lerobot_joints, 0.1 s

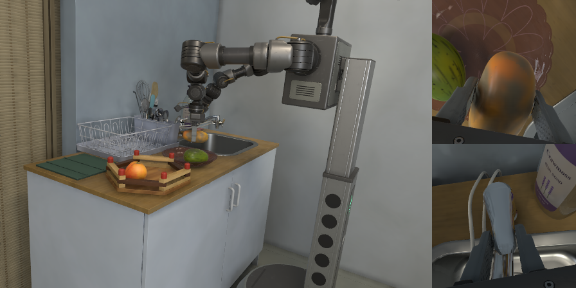R joints 86 15 -121 55 -33 -9 -50, 784 -202 970, 58 6 -81, 11 -99 0, 28. L joints 87 21 -108 91 -70 -3 12, 529 171 954, 0 -1 -100, 54 -84 1, 65. Torso joints 863. Base. Camera -288 1507 1311, 45 -86 -24, -87 -48 9
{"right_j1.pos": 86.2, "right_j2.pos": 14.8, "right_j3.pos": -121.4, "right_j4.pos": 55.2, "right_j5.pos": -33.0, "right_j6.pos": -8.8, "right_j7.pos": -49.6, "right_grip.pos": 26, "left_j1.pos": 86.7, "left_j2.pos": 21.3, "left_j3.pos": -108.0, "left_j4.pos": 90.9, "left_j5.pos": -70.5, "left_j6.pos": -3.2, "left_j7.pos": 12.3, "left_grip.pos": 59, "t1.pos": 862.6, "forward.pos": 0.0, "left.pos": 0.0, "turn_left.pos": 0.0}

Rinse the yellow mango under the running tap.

{"right_j1.pos": 86.3, "right_j2.pos": 14.9, "right_j3.pos": -121.3, "right_j4.pos": 55.5, "right_j5.pos": -33.1, "right_j6.pos": -9.0, "right_j7.pos": -49.5, "right_grip.pos": 0, "left_j1.pos": 89.4, "left_j2.pos": 18.2, "left_j3.pos": -107.7, "left_j4.pos": 89.2, "left_j5.pos": -70.1, "left_j6.pos": 3.4, "left_j7.pos": 24.4, "left_grip.pos": 57, "t1.pos": 861.6, "forward.pos": -0.1, "left.pos": 0.0, "turn_left.pos": 0.0}
